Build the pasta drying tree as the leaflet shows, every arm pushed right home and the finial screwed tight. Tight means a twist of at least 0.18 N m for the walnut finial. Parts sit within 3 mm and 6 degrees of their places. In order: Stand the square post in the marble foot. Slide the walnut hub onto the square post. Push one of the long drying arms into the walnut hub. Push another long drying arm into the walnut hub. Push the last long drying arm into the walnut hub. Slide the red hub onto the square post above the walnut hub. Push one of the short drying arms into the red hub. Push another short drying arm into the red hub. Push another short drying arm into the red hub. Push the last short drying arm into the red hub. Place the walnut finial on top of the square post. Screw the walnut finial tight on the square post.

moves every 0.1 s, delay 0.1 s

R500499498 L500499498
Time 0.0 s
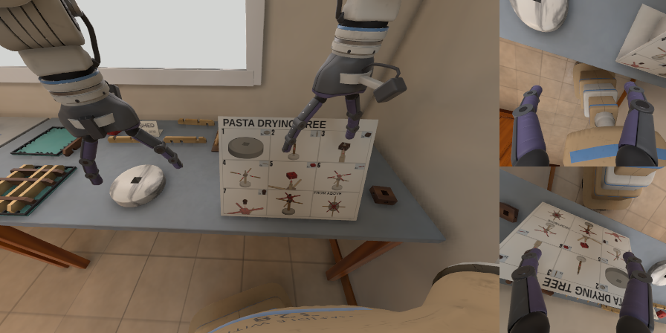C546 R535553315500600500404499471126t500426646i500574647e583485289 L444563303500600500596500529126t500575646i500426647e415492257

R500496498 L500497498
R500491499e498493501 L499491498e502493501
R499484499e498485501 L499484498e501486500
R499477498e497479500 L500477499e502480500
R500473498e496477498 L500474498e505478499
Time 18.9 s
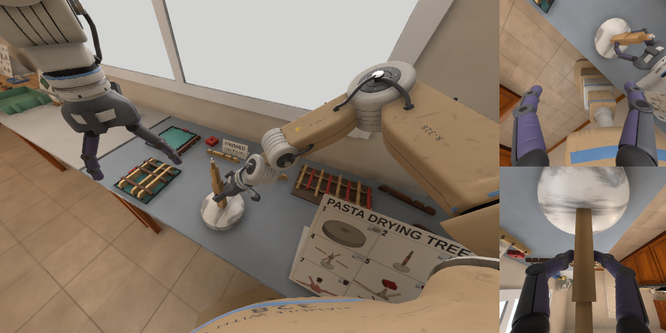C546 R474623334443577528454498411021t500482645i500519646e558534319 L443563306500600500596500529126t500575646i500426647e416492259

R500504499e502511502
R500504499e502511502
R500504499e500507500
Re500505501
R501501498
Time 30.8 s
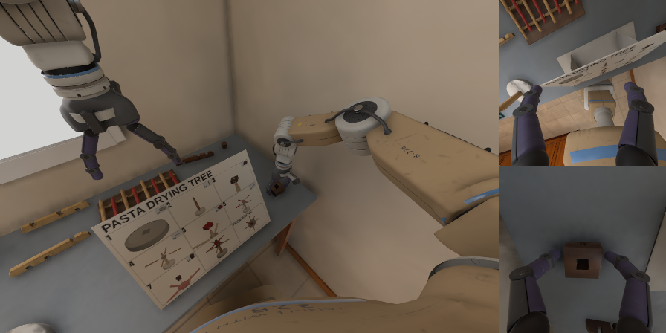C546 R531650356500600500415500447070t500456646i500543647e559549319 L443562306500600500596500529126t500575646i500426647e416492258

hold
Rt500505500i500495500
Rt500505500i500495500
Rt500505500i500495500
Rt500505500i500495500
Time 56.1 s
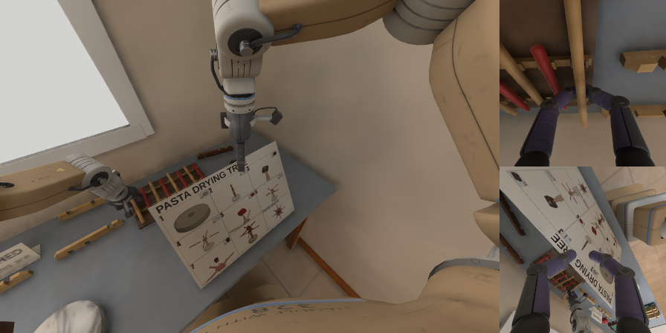C546 R494577324498600499502499400019t500482646i500517646e546496301 L384648337477593530421500438000t500505644i500497644e397554270

Lt500514502i500484502
hold
Li500490502
hold
hold
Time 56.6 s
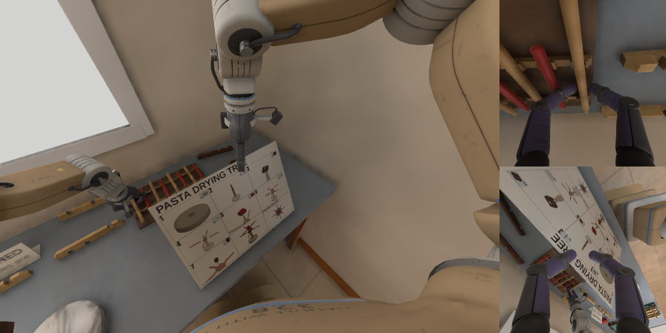C546 R494577324498600499502499400019t500482646i500517646e546496301 L384648337477593530421500438020t500519646i500482646e397554270

hold
hold
Li500498501
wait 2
L505498495
L508497492
L508497492
L506497493
hold
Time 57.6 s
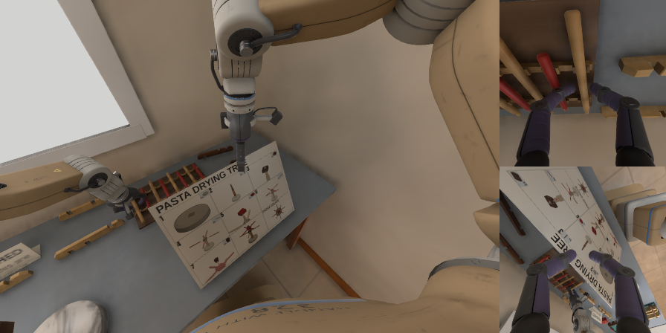C546 R494577325498600499502499400019t500482646i500517646e546496301 L386648336477593530421500438022t500519646i500481647e395552269

L502498497
Li500501500
hold
Lt500496500i500506499
Li500506500
L501498499t500496500
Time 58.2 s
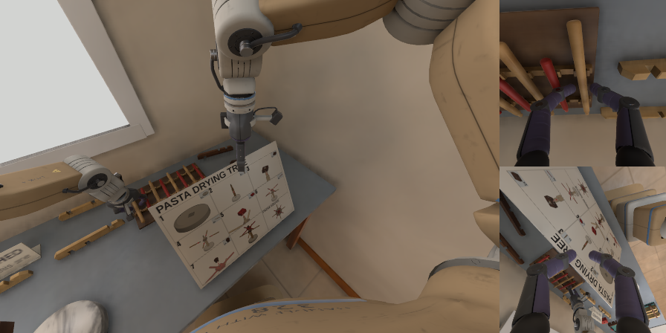C546 R494577325498600499502499400019t500482646i500517646e546496301 L387648335477593530421500438020t500518646i500482647e395552269

Lt500496500i500505500
Lt500496501i500506500
Lt500501500i500503499
Lt500497498i500506497
Lt500492496i500512494
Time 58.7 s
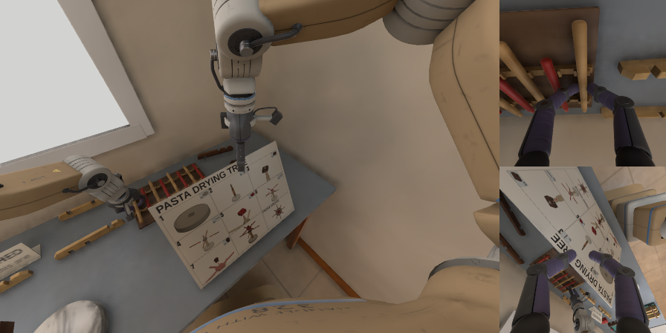C546 R494577325498600499502499400019t500482646i500517646e546496301 L387648335477593530421500438010t500514647i500488647e395552269

Lt500488495i500515493
hold
hold
Lt500485493i500522489
L500498498t500482491i500526486
hold
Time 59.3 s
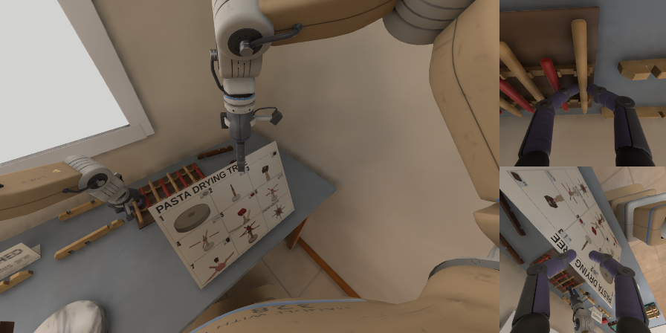C546 R494577324498600499502499400019t500482646i500517646e546496301 L387648335477593530421500438007t500513645i500489646e395552269

hold
R508499505501505500500 L501490499
R516499513503511500500 L501480498
R527498524505519501500 L505466494499500499500
R536498533506525502500 L510458489498500498500
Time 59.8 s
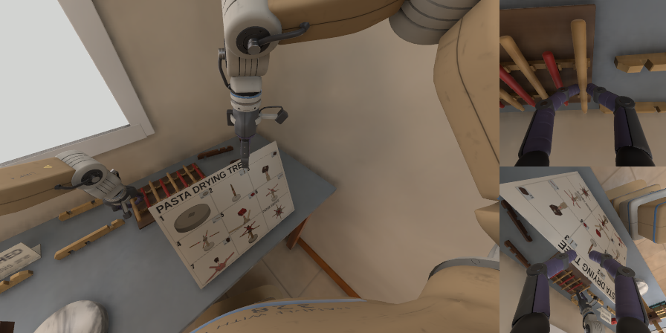C546 R498577329498600502491502400019t500482646i500517646e549496302 L387643334477593530421500438007t500512645i500489646e393550268

R542498539507530502500 L517454481497499498500
R545499542507532503500 L523454473495499497500e491468492
R545498542508532504500 L527456468494500496500e493469492
R544498542508532504500 L528457466493500495500e496469492
R543498541508532505500 L528459466493500495500e501465493
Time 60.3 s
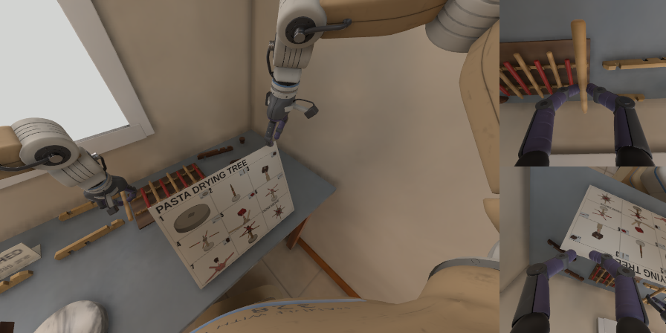C546 R520577350497599515440511421019t500482646i500517646e564499306 L397620322482595524421500438007t500512645i500489646e386534263

R544499542509533506500 L529458465493500495500e505459492
R544498542509532507500 L529458465493500495500e509455490
R543498541508531508500 L529459466493500495500e511456488
R543498541508530509500 L529458465493499495500e510461486
R539498538508527509500 L528458465493499495500e511464484
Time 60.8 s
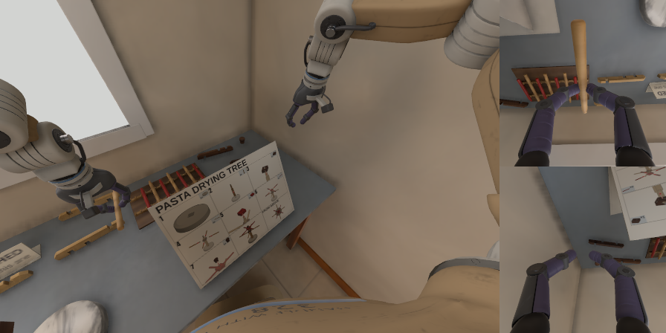C546 R544577374498596529405508470019t500482646i500517646e576504309 L412599304490598514421501438007t500512645i500489646e387512256

R529498528507521507500 L528459465493500495500e510468483
R518498518505514505500 L528459466493500495500e510473483
R508497508 L526460467493500495500e511473481
L524464469494500496500e511476482
R499498499501500500500 L519472476495500497500e508484488
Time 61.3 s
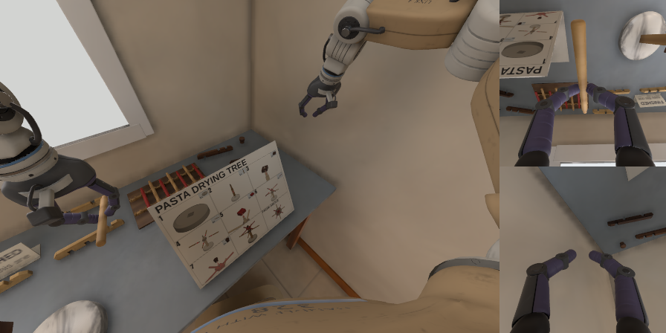C546 R555576385498593537400499497019t500482646i500517646e580509310 L426577287497600504422500438006t500512645i500489646e391495245

L513481484496500497500e505491494
L506490492
hold
L500499498499500500500
hold
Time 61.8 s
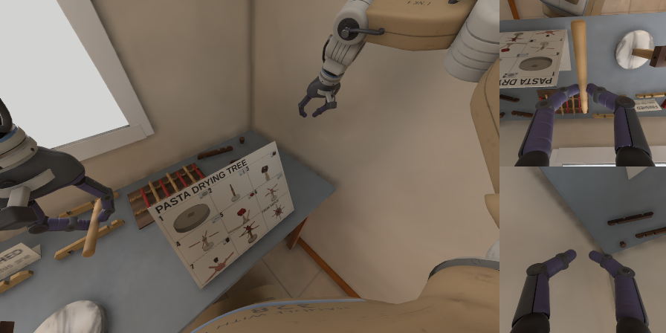C546 R555577386498593537400499497019t500482646i500517646e581509311 L430571281500600500422500438006t500512645i500489646e393490241

hold
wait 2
R499498498 L499500499
hold
R499498497
hold
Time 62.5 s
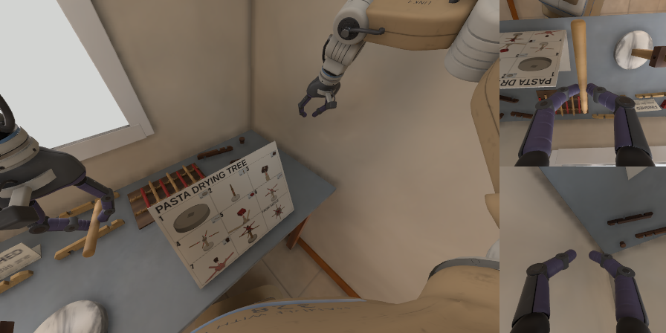C546 R555577386498593538400499497019t500482646i500517646e581509311 L430571281500600500422500438006t500512645i500489646e393490241

hold
hold
B500501503
B500505512
B499510524
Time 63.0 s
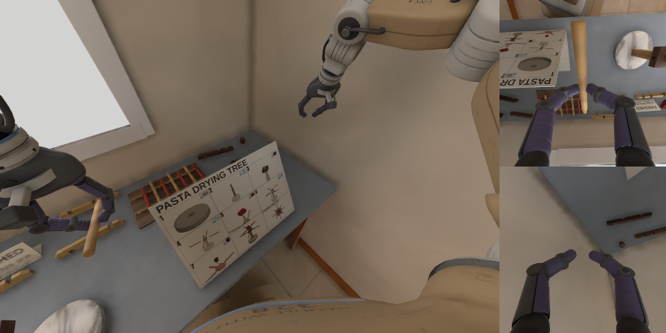C546 R554577385498593538400499497019t500482646i500517646e581509310 L430571281500600500422499438006t500512645i500489646e393490242

B499515537
L497500497 B498520549
R498498498 B498525559
B498528567
B497530573
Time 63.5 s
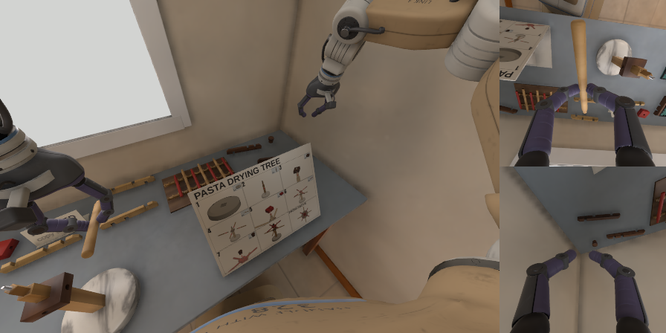C546 R554577385498593538400499497019t500482646i500517646e584508309 L430572281500600500422500438006t500512645i500489646e394490244

B496532576
B496533578
B497531575
B497530573
B497528567
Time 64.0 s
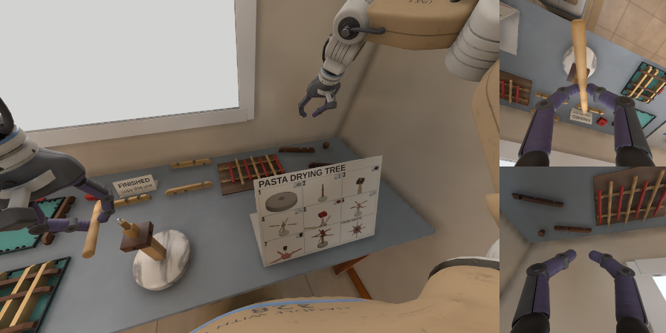C546 R555577385498593537400499497019t500482646i500517646e585509309 L430572281500600500422500438006t500512645i500489646e395490245

B498524557
B498520548
B499515536
B499509523
B500504510
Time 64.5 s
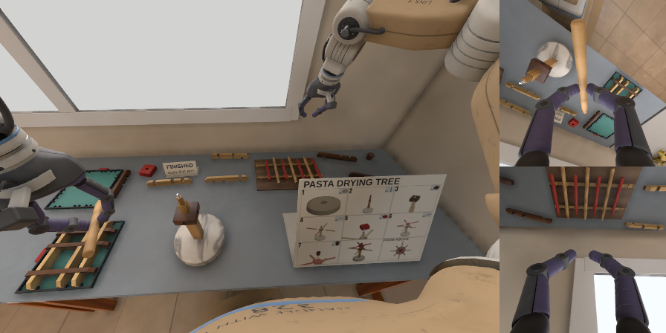C546 R555576385499593538400500497019t500482646i500517646e583509310 L430572281500600500422500438006t500512645i500489646e394490243

hold
hold
hold
hold
hold
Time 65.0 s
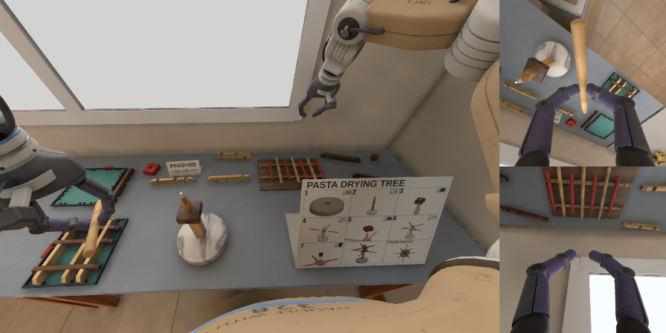C546 R554577385498593537400499497019t500482646i500517646e580509311 L430572281500600500422500438006t500512645i500489646e393490241

R500508498
R500521498
R501539499
R501553499
R501561498
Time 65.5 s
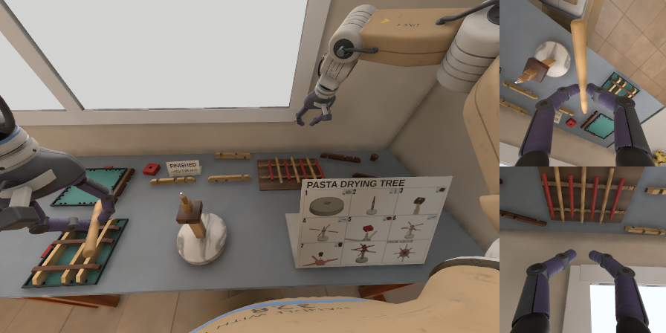C546 R555589386499593537400500497019t500482646i500517646e583513312 L430572281500600500422500438006t500512645i500489646e393490241

R501562498
R501564498
R501563498
R501562498e494544507
R501558498501501500500e492544504
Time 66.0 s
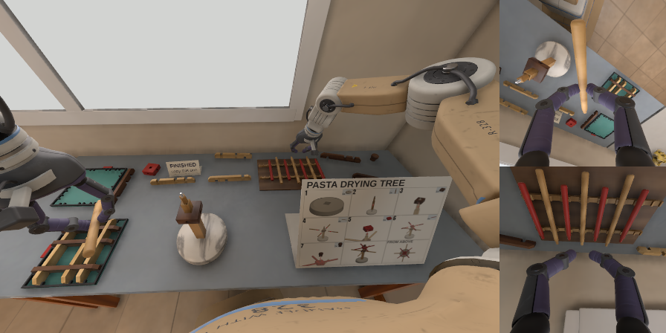C546 R555623385499593537400500497019t500482646i500517646e584532317 L430572281500600500422500438006t500512645i500489646e393490241

R501545498
R500529498501500500500
R500512498
R500503498
hold
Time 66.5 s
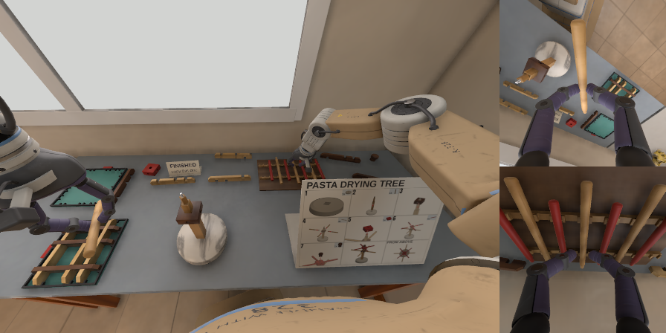C546 R556641385499593538400500498019t500482646i500517646e581547318 L430572281500600500422500438006t500512645i500489646e393490241

hold
hold
hold
R499498499
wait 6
R500501498
R500505497
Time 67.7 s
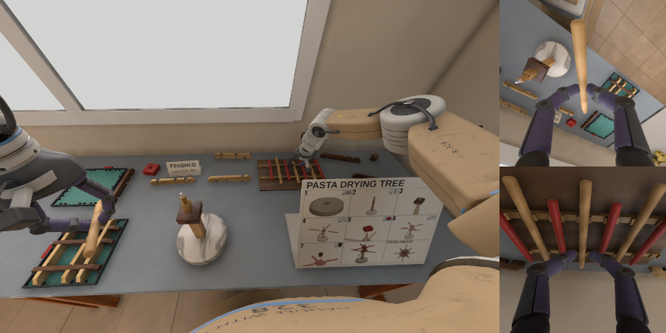C546 R556641385499593538400500498019t500482646i500517646e581547318 L430572281500600500422500438006t500512645i500489646e393490241

R500510497
R500513497
R501511498
R500507498
R500503499500500500500
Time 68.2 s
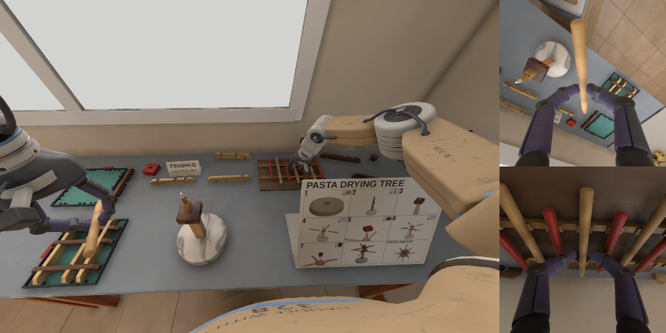C546 R556647385499593538400500498019t500482646i500517646e580551318 L430572281500600500422500438006t500512645i500489646e393490241

hold
hold
R500498498
Rt500504500i500496500
hold
Rt500504500
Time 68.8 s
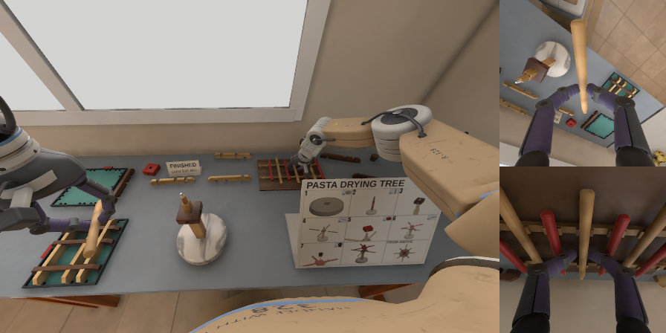C546 R556648385499593537400500498016t500484646i500516646e579552318 L430572281500600500422500438006t500512645i500489646e393490241

Rt500504500i500496500
Rt500504500i500496500
Rt500501500i500499500
Rt500506497i500489495
Rt500513493i500479489
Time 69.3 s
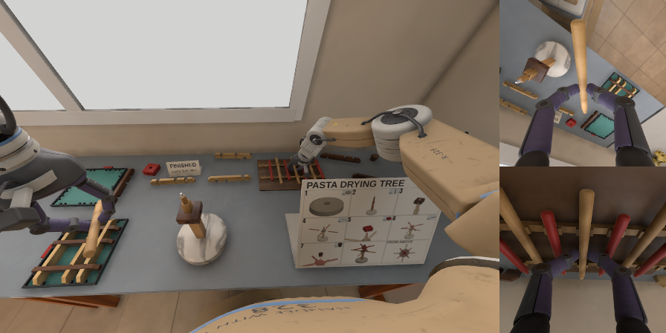C546 R556648385499593537400500498010t500487646i500514647e579552318 L430572281500600500422500438006t500512645i500489646e393490241

R500497499t500518490i500473485 L500500499500501500500
R499489498t500517491i500474486 L499502500500506499500
R499479497500499500500t500517492 L498505503501512498500
R495466493499497500500 L497511506501522496500
R491456488498494499500 L497517510502532494500
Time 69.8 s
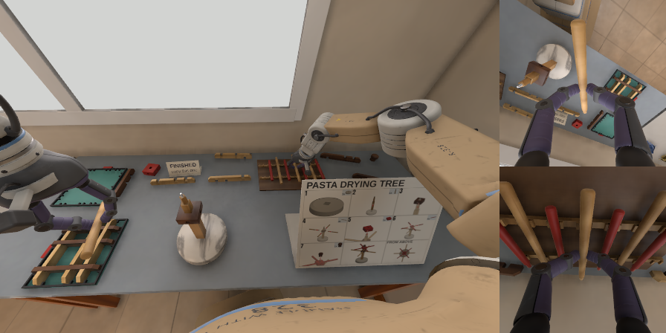C546 R556643384499593537400500497007t500489645i500512645e581549318 L430574283502600500414501448006t500512645i500489646e392491242

R483452479497488498500 L496520512503537494500
R477454471496484498500e506466497 L496521512504539494500e493514508
R473455466496482498500 L496521512505540494500e494513507
R471456464496480498500 L496521512506541493500e493514507
R471457464496480499500 L496520512507540493500
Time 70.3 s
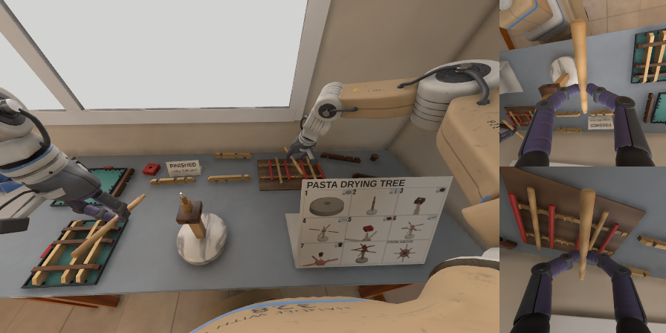C546 R544619371493594532404502472007t500489645i500512645e587532316 L429585290513599500402513516006t500512645i500489646e388498246

R472457464496480499500 L495521513508540494500
R471457464497480499500 L496521513509540494500
R471458464497480499500 L496520513510539494500e492521509
R471457463497479500500 L496521513511540493500e491524509
R471457464497479500500 L496521512512539493500e492525509
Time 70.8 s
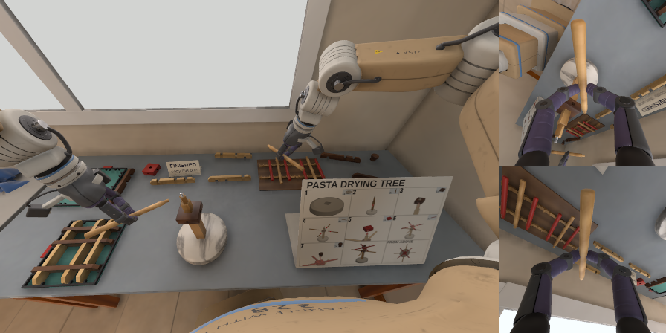C546 R529597353484596524421501439007t500489645i500512645e587519313 L427597297526597500441516579006t500512645i500489646e384507250

R471459464498480500500 L497520512513536494500e495521508
R470462463498480501500 L497518511513534495500e496521508
R470477463498479502500 L498513508510526496500e498517507
R471495464499479502500 L498508504506516497500
R470514462499479502500 L500504502504508499500
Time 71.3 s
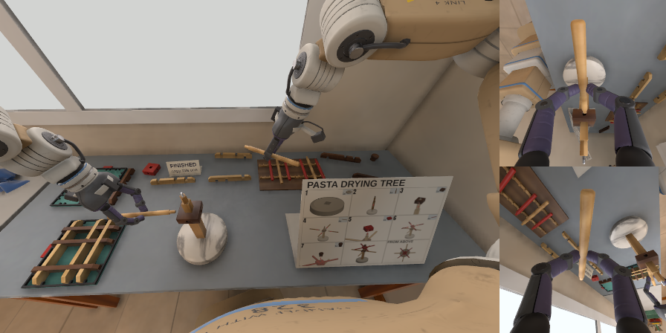C546 R513581334475596514448499415007t500489645i500512645e583507310 L425606303536593500495502600006t500512645i500489646e381517254

R470527462500479503500e483512510 L501500500
R470534462500479504500e481517512
R472535463500479504500e479520512
R472535463501480504500
R474531467502482505500
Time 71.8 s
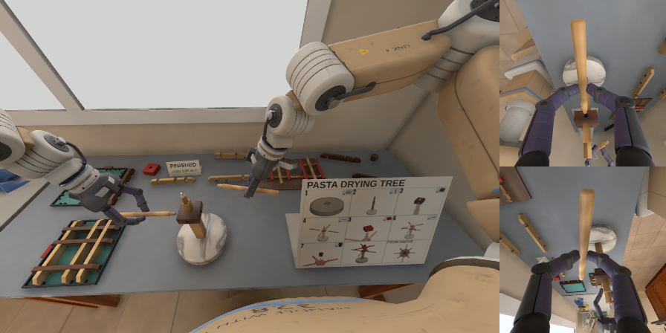C546 R497597315467594504484498401007t500489645i500512645e573514314 L425607304536593501499499600006t500512645i500489646e381518254

R480524474501486504500
R488515483501491503500
R495507491500495502500
hold
R501499499
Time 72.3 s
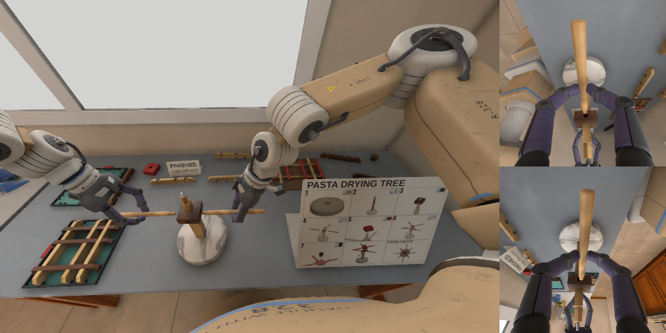C546 R489607305463593499503500400007t500489645i500512645e565522317 L425607304536593501499499600006t500512645i500489646e381518254

hold
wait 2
R502499500
hold
R502500499
Lt500482491i500525487
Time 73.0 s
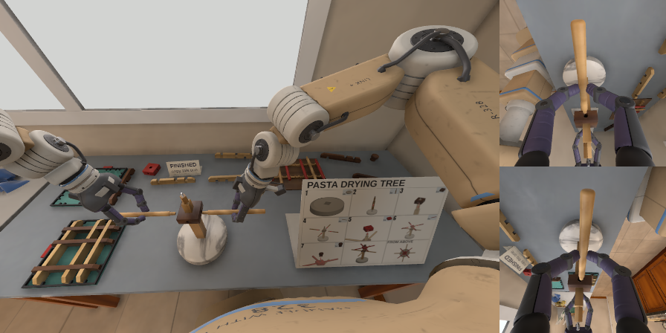C546 R489607305462593498503499400007t500489645i500512645e565522318 L425607304536593501499499600006t500512645i500489646e381518254

hold
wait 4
L502498499
R500498500501500500500 L504498500
R500498501 L506498500500501500500
R499498501 L506497500
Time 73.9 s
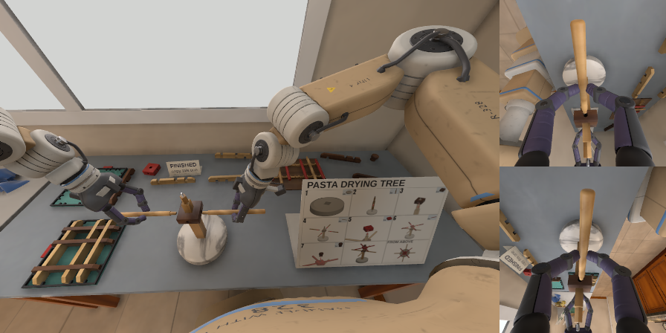C546 R489607306463593499503500400007t500489645i500512645e565522318 L426607304536593501499500600006t500512645i500489646e381518254

R499498500 L506497500
R498498500 L506498500
R497498500 L507499499500500499500
R496499499 L507498499
R495499498 L506498499
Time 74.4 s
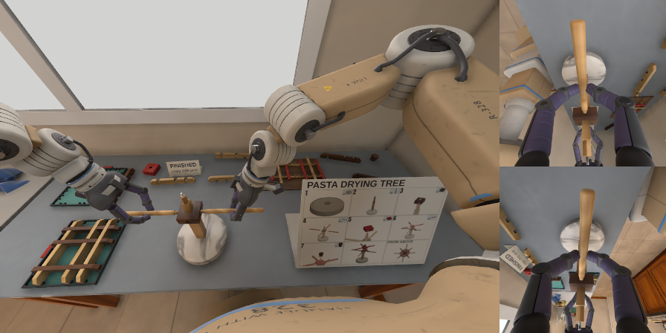C546 R488606306463593499503500400007t500489645i500512645e564522317 L429607304537593500500500600006t500512645i500489646e383518256

R495499499 L506499499
R495499499 L506499499
R495498499 L506498499
R496498499 L507498499
R496499499 L507498499
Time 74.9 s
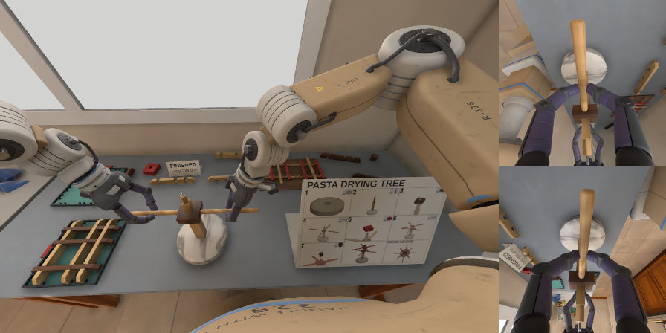C546 R485607306463593499503500400007t500489645i500512645e561522317 L432607304537593500500500600006t500512645i500489646e383519256

R496499499 L505499499
hold
R501499499500500500500 L501498499500500500500
L501498499
R501498499
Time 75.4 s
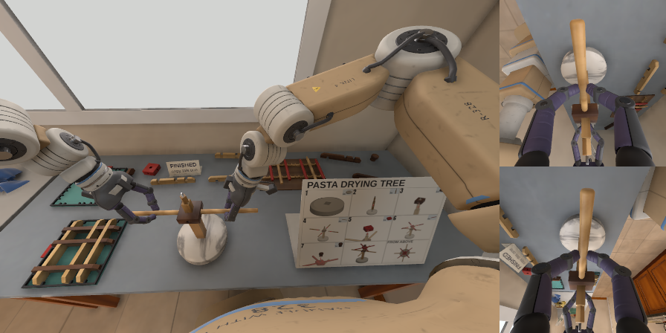C546 R484607306463593499503500400007t500489645i500512645e560522317 L433606305537593500499500600006t500512645i500489646e384519257

hold
hold
hold
R499499498 L502499499
L503499499
R499498499
